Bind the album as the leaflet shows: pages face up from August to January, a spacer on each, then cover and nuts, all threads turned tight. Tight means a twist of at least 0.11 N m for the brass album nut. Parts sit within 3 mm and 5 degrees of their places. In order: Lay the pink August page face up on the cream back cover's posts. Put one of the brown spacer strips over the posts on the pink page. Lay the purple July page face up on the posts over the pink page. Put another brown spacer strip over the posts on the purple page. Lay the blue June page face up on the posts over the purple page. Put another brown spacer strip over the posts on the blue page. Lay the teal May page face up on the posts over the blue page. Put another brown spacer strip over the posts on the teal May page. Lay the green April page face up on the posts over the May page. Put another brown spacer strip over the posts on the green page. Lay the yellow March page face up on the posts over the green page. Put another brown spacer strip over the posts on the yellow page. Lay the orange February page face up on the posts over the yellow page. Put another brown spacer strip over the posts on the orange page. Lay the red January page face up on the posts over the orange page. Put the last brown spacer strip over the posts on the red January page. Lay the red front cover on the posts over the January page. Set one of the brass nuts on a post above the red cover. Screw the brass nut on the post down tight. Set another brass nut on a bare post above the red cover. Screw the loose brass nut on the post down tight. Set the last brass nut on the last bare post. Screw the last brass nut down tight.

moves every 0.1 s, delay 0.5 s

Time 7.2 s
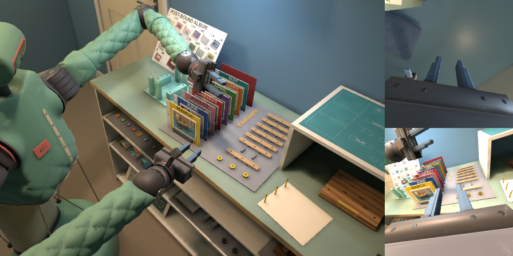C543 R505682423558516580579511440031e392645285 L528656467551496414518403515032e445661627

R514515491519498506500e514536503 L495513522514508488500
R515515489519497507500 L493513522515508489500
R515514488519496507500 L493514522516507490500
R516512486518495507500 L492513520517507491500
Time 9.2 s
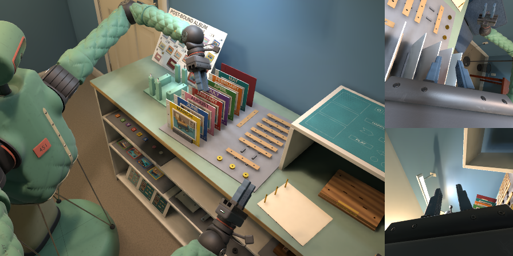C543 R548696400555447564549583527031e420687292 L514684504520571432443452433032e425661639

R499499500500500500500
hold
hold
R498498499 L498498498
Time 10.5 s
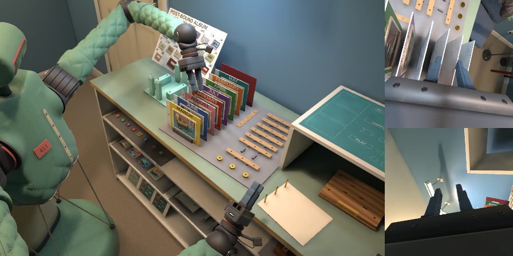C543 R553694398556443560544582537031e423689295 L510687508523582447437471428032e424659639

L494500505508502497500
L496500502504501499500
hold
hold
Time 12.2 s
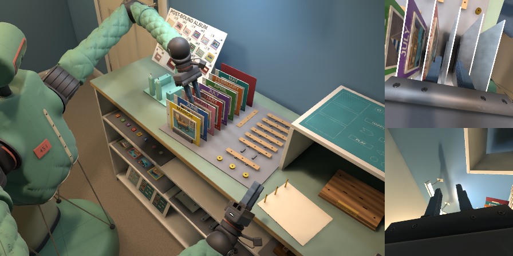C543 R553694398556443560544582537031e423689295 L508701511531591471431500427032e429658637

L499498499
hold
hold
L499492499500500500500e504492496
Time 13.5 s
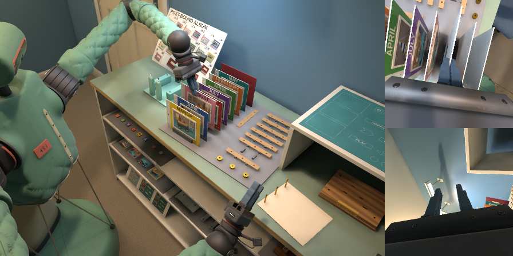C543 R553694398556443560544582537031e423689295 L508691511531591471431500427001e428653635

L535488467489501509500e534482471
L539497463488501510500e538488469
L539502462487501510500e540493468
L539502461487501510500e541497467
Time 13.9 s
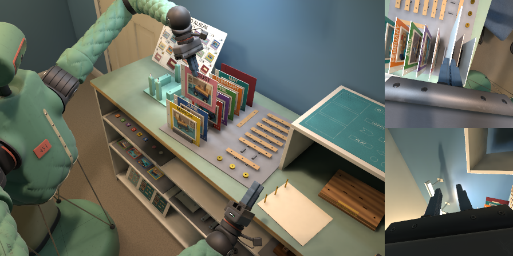C543 R553694398556443560544582537031e423689295 L508668510531591471431500427001e428644632

L539502461487501510500e542501465
R499498499 L538502462487501510500e542505464
R502496502 L540503462486500510500
R506493505 L540502462486500510500
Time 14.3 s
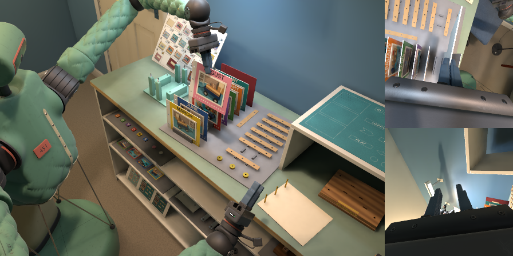C543 R553694398556443560544582537031e423689295 L521661497519589458432481429001e439637622

R513491511 L540503462487501510500
R519487517 L540502462487501510500e543518456
R523485520 L540502461487501510500e542520453
R522485519 L540501462487500510500e541523451
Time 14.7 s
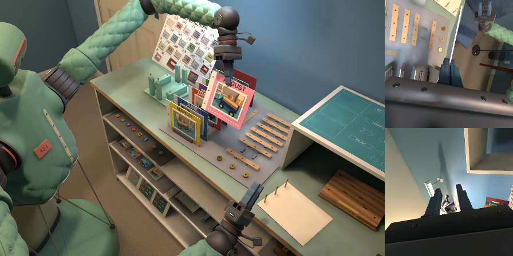C543 R553694398556443560544582537031e423689295 L538662481504582443435459436001e454636609

R517488513 L538501464487500510500e539525450
R509492508 L533500469488501509500
R503494504 L524500476491500506500
L514499485495500503500
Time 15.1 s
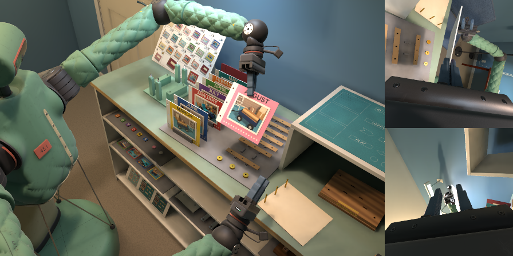C543 R559691402556443560544582537031e428688299 L555664465491570429443438446001e470641593

L505497494
L500498498499500501500
L499499500
hold
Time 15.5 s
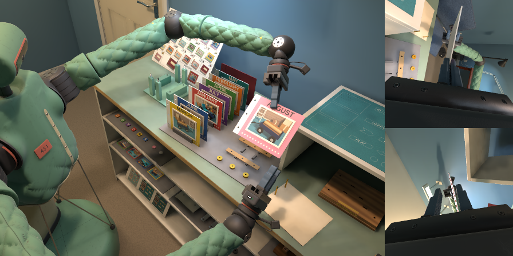C543 R567687408556443560544582537031e434686305 L571665450481554418453422459001e483649575

hold
hold
hold
L499497501
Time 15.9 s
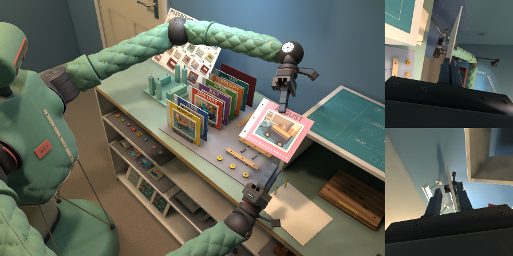C543 R567686408556443560544582537031e435686305 L575665446479550416455418463001e487652570

L499498501
hold
hold
hold
R501495503
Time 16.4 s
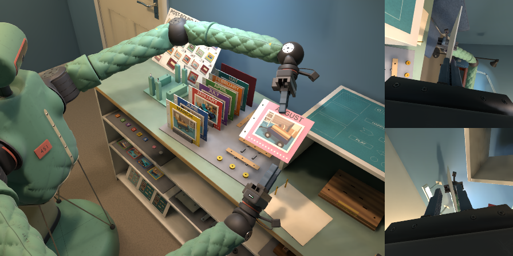C543 R567686408556443560544582537031e435686305 L575665446479550416456418463001e487652570

R505492506
R510487512
R513485515
R511485514e517496519
R507489509
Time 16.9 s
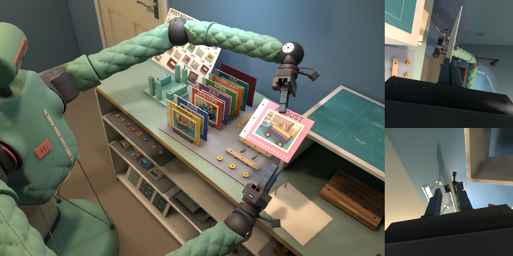C543 R567686408556443560544582537031e435686305 L575665446479550416456418463001e487652570

R502493504
hold
R499498499
R499499500500500500469
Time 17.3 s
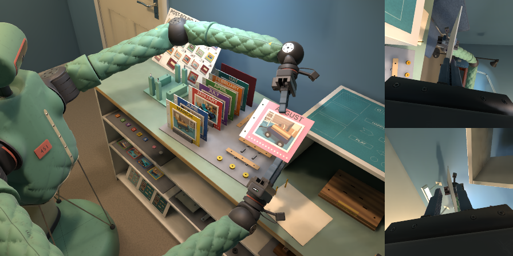C543 R571682413556443560544582537031e438685309 L575665446479550416456418463001e487652570

hold
hold
hold
hold
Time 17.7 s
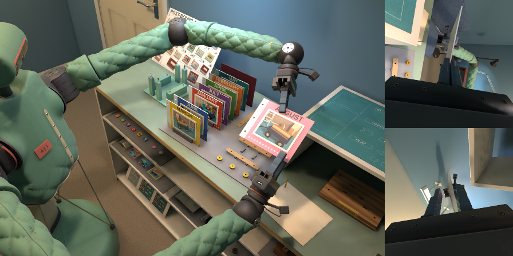C543 R573680415556443560544582537031e440683311 L575665446479550416456418463001e487652570

hold
hold
hold
L498498500500500500530
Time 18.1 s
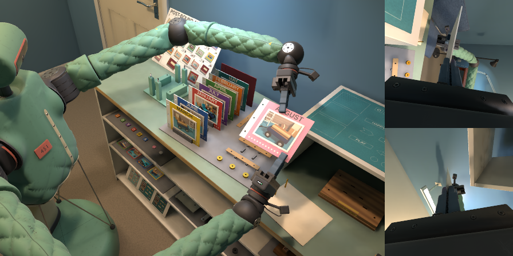C543 R574680415556443560544582537001e440683311 L575665446478549416456418463001e487652570

hold
hold
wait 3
L499497502
L501493507
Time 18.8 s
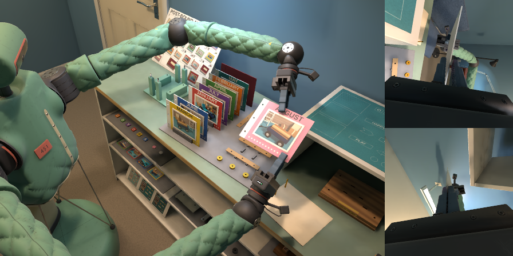C543 R574680415556443560544582537001e440683311 L575665446478549416456418463024e487653571

R500499497500501501500 L504493518502500499500
R502503494498501502500 L507496531505500498500
R505510487496502504500 L510508538509501497500
R509517478493503506500 L512524538514502495500e504498491
R513524470490504508500 L514536536518503494500e505497486
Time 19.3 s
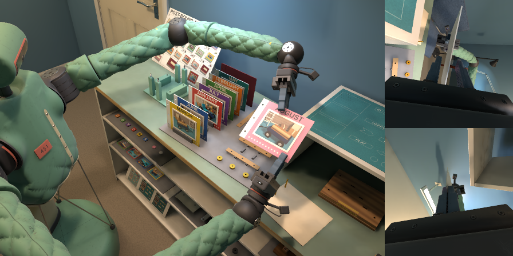C543 R574680415556443560544582537001e440683311 L575664447478549416456418463031e487653571

R516528464488505509500 L514538536519503494500e506498485
R516530462488505510500 L514538536519503494500e507501484
R516532462487505510500 L514539537519503494500e508502484
R517531463487505511500 L514538537519503494500e508503483
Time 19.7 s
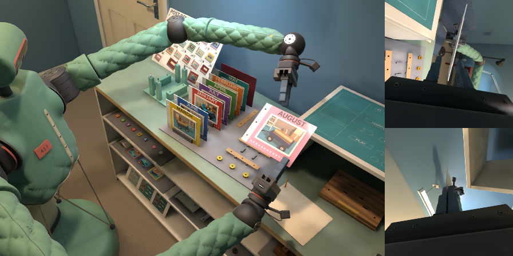C543 R575683411560448561541585532001e439683310 L580666460480557421453423457031e485651573

R517531463487505511500 L514537537519502494500
R516530463488505510500 L514538538519502494500
R514528466489505509500 L514537538519503494500
R511522473491504508500 L515536538519503494500
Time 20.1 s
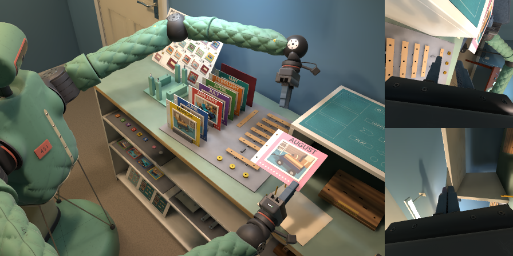C543 R582696397570467564530594515001e435678306 L587683476483578439444442441031e485649572

R506513482494503505500 L515535537519503494500
R502506490496502503500 L514534537518502494500e510506481
L513532535517502494500
R499499500500500500500 L511525528514502495500
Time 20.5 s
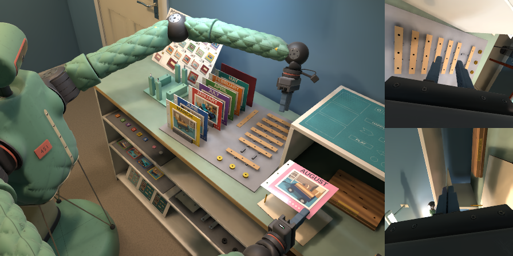C543 R589710381577490563516599496001e433672305 L593700491488592462438463431031e485648571

L507518519511502496500e511520488
L504509510506501497500e510521492
R499498500
hold
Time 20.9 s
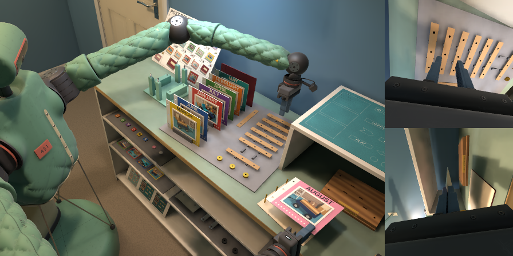C543 R592716374580500560509599487001e434668306 L600715507495599487433487427031e486649568

hold
hold
R496500505 L500503500
R492501510 L500509500
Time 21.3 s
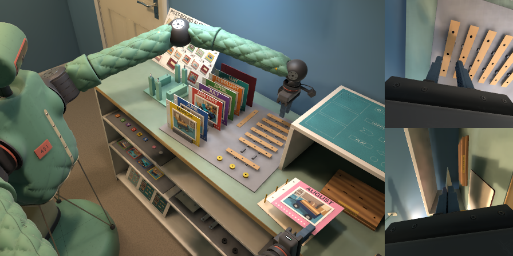C543 R592716374580500560509599487001e434668306 L604722514500600500431500427031e488652568

R490501513 L500516500
R490501511 L500520500
R493500507 L500518501
R496500503 L499513501
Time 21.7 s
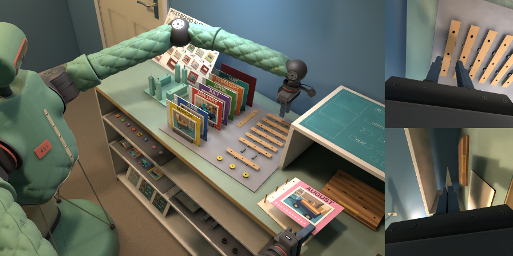C543 R592715374580500560510599487001e434668306 L604722514500600500431500427031e488652568

R498501500 L499506500
R499502499 L498502499
R499503500 L498500499
R499503500 L499501500
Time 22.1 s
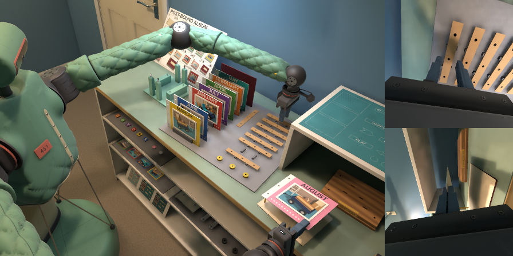C543 R589717379580500560509599487001e433670305 L604730514500600500431500427031e489655568

R498503500
R498502500
R498501500
hold
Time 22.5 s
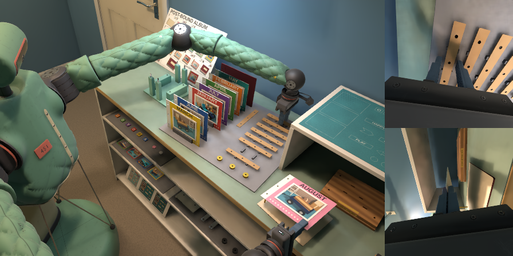C543 R589718379580500560509599487001e432671305 L604733514500600500431500427031e489657568

L498498500500500500469
R499498500
hold
hold
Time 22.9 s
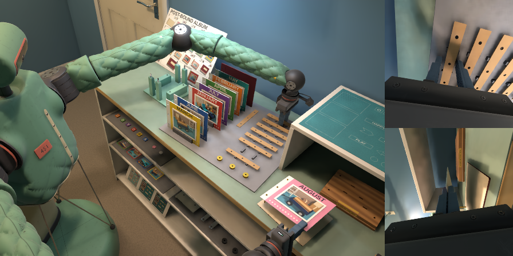C543 R588719380580500560509599487001e433672305 L605734514500600500431500427031e489658568

hold
hold
R499503500 L499491500
R499508500 L498484498
R498513500499500500500 L492475492500503500500
